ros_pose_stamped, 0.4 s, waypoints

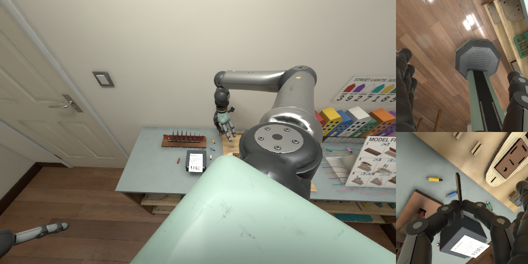R 330 -569 163, -16 3 -99, -97 19 17, 0, tips 0 -9 144, 23 78 144, 0 5 146, -23 87 141. L 432 222 303, 0 0 -100, 0 -100 0, 126, tips 0 76 145, 23 -74 147, 0 -74 147, -23 -74 147. Base. Head -51 49. Camera 103 -63 767, 41 -51 -75, -78 -63 0
right_pose: {position: {x: 0.3296, y: -0.5694, z: 0.1630}, orientation: {x: 0.635, y: -0.768, z: -0.064, w: 0.053}}
right_gripper: {position: 0.0000}
right_thumb: {thumb_x: 0.0000, thumb_y: -0.0087, thumb_z: 0.1439}
right_index: {index_x: 0.0230, index_y: 0.0780, index_z: 0.1444}
right_middle: {middle_x: 0.0000, middle_y: 0.0054, middle_z: 0.1460}
right_ring: {ring_x: -0.0230, ring_y: 0.0872, ring_z: 0.1412}
left_pose: {position: {x: 0.4320, y: 0.2218, z: 0.3028}, orientation: {x: -1.000, y: 0.000, z: 0.001, w: 0.001}}
left_gripper: {position: 0.1261}
left_thumb: {thumb_x: 0.0000, thumb_y: 0.0757, thumb_z: 0.1449}
left_index: {index_x: 0.0230, index_y: -0.0740, index_z: 0.1465}
left_middle: {middle_x: 0.0000, middle_y: -0.0740, middle_z: 0.1466}
left_ring: {ring_x: -0.0230, ring_y: -0.0740, ring_z: 0.1465}
base: {forward: 0.0000, left: 0.0000, turn_left: 0.000}
head: {pan: -0.889, tilt: 0.850}

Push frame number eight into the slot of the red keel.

right_pose: {position: {x: 0.4622, y: -0.4752, z: 0.1689}, orientation: {x: 0.787, y: -0.612, z: -0.051, w: 0.064}}
right_thumb: {thumb_x: 0.0000, thumb_y: 0.0113, thumb_z: 0.1327}
right_index: {index_x: 0.0230, index_y: 0.0776, index_z: 0.1446}
right_middle: {middle_x: 0.0000, middle_y: -0.0259, middle_z: 0.1254}
right_ring: {ring_x: -0.0230, ring_y: 0.0898, ring_z: 0.1398}
left_pose: {position: {x: 0.4323, y: 0.2219, z: 0.3027}, orientation: {x: -1.000, y: 0.000, z: 0.001, w: 0.000}}
base: {forward: 0.0001, left: 0.0001, turn_left: 0.000}
head: {pan: -0.887, tilt: 0.850}
